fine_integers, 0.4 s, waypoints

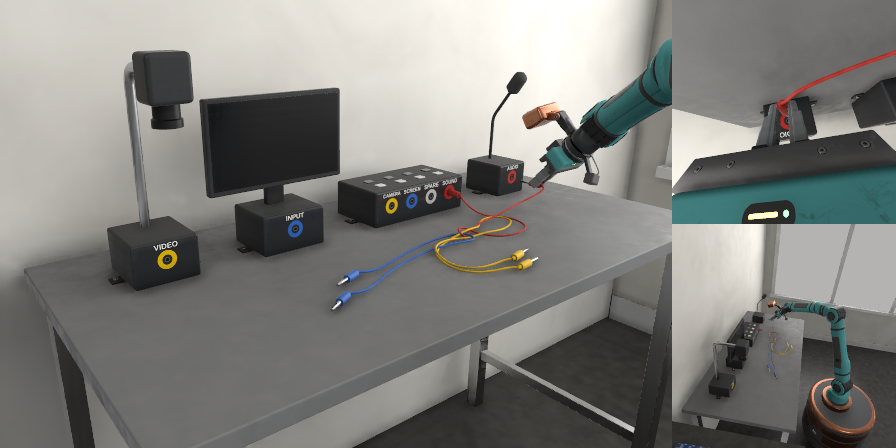R 778 -527 851, 69 1 -73, -1 100 0, 12. Camera -95 719 1235, 77 -56 -32, -59 -81 -1
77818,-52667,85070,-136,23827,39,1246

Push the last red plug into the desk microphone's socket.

80148,-53022,85412,-135,23832,45,37
